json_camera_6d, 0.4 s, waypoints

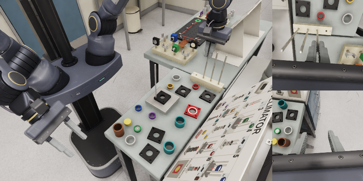R -170 151 508, 64 71 30, -46 67 -58, 48. L 300 -151 748, 9 69 72, -75 -43 51, 5. Base. Camera 630, -9 -69 -72
{"right": {"position": [-0.170, 0.151, 0.508], "rotation": [0.615, -0.233, -0.753, -0.462, 0.668, -0.584], "gripper": 0.048}, "left": {"position": [0.300, -0.151, 0.748], "rotation": [-0.660, 0.582, -0.475, -0.746, -0.432, 0.507], "gripper": 0.005}, "base": [0.000, 0.000, 0.000]}

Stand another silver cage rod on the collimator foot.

{"right": {"position": [-0.170, 0.151, 0.508], "rotation": [0.615, -0.233, -0.753, -0.462, 0.668, -0.583], "gripper": 0.048}, "left": {"position": [0.280, -0.179, 0.704], "rotation": [-0.618, 0.604, -0.503, -0.781, -0.398, 0.480], "gripper": 0.002}, "base": [0.000, 0.000, 0.000]}
